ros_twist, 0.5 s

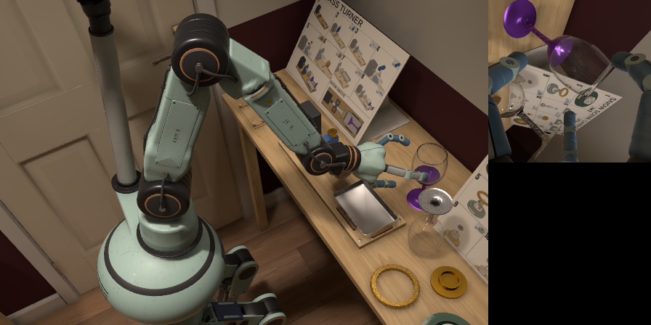R 491 -192 158, 84 -22 -49, 47 -13 87, 105, tips 0 -61 146, 52 31 147, -53 30 147. Base. Camera -72 -762 1101, 19 63 -75, 90 -42 -13

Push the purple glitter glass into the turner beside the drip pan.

twist: {linear: {x: 0.049, y: -0.009, z: -0.020}, angular: {x: 0.00, y: 0.00, z: 0.00}}
gripper: {position: 0.106}
thumb: {thumb_x: 0.000, thumb_y: 0.000, thumb_z: 0.000}
index: {index_x: 0.000, index_y: 0.000, index_z: 0.000}
middle: {middle_x: 0.000, middle_y: 0.000, middle_z: 0.000}
cmd_vel: {linear: {x: 0.000, y: 0.000}, angular: {z: 0.000}}
